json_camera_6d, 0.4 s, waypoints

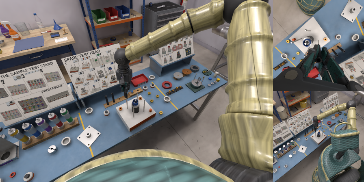R -70 -18 809, 0 66 75, -93 -28 24, 12. Head -16 48. Camera 884, 0 -67 -74
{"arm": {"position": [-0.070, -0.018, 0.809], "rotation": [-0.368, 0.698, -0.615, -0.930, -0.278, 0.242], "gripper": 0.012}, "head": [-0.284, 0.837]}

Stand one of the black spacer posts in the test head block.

{"arm": {"position": [-0.069, 0.040, 0.873], "rotation": [-0.369, 0.697, -0.614, -0.929, -0.279, 0.242], "gripper": 0.006}, "head": [-0.283, 0.837]}
